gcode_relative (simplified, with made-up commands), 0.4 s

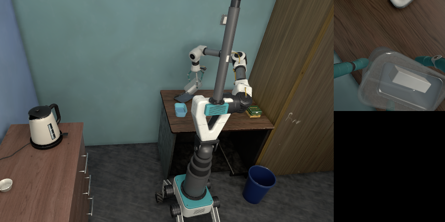R 696 -205 186, 7 -26 -96, -26 93 -27, 87, tips 0 -44 200, 45 28 200, -44 28 200. Base. Camera -955 642 1213, 75 -28 -60, -27 -96 10

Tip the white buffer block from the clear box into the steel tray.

G91 G1 X50.3 Y-24.4 Z-2.5 A-14.7 B-4.3 C6.4 S72.3
